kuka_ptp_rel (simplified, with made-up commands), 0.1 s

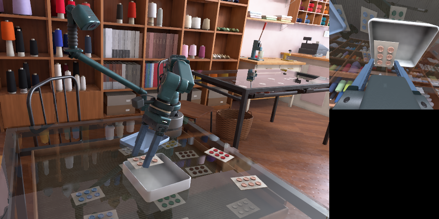R joints 24 59 48 -20 64 -111, 357 -279 63, 2 -35 -94, 100 8 0, 59. Camera 936 -536 426, -83 46 -32, 46 88 8

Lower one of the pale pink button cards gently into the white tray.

PTP_REL {A1 0.12, A2 1.35, A3 -0.72, A4 -0.09, A5 -0.63, A6 0.12}
GRIP(56.0)
